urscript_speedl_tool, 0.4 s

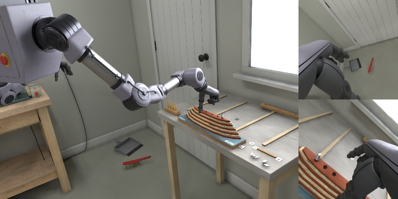R 234 535 1179, -1 100 1, 80 0 60, 71, tips 15 -12 123, 26 105 125, 5 43 78, -11 40 70, -27 37 64. L -590 368 1525, 0 100 1, -51 1 -86, 96, tips 15 12 123, 26 -105 124, 5 -106 125, -16 -106 122, -39 -100 104. Base. Camera 661, -5 36 93, 99 13 0

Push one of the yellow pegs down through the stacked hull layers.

speedl(in_tool([0.059, -0.007, 0.008, 0.00, 0.00, -0.09]), a=5) # right
rq_move(92) # right
set_thumb([0.000, 0.020, 0.003]) # right
set_index([-0.002, -0.022, 0.003]) # right
set_middle([0.000, 0.001, -0.005]) # right
set_ring([0.000, 0.002, -0.005]) # right
set_little([0.001, 0.002, -0.007]) # right
speedl(in_tool([0.000, 0.000, 0.000, 0.00, 0.00, 0.00]), a=5) # left
rq_move(0) # left
set_thumb([0.000, 0.000, 0.000]) # left
set_index([0.000, 0.000, 0.000]) # left
set_middle([0.000, 0.000, 0.000]) # left
set_ring([0.000, 0.000, 0.000]) # left
set_little([0.000, 0.000, 0.000]) # left
set_base([0.000, 0.000, 0.000])
